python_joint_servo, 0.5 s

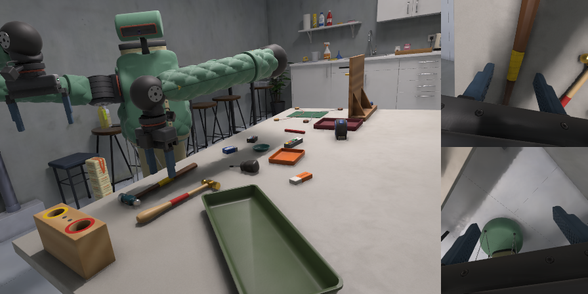R joints 110 59 -95 110 -76 98 -128, 707 -325 200, 0 0 -100, 0 -100 0, 110. L joints 97 20 -97 89 96 -86 16, 821 -53 41, 0 0 -100, 78 62 0, 60. Torso joints 481. Camera 1556 -77 311, -92 24 -29, 28 95 -11
right.servo_j([1.923, 1.030, -1.651, 1.924, -1.331, 1.713, -2.238])
right.gripper.move(0.110)
left.servo_j([1.691, 0.356, -1.686, 1.547, 1.678, -1.495, 0.280])
left.gripper.move(0.060)
torso.move(0.481)

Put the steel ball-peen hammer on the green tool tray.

left.servo_j([1.665, 0.356, -1.699, 1.548, 1.653, -1.471, 0.283])
